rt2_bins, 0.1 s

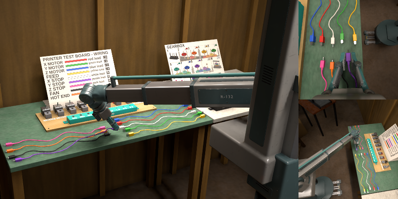R 649 373 859, 2 -56 -83, -100 -2 -1, 13. Base. Camera -798 1046 1691, 79 -47 -40, -49 -87 4

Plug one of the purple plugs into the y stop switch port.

0 131 121 132 152 128 125 255 128 128 128
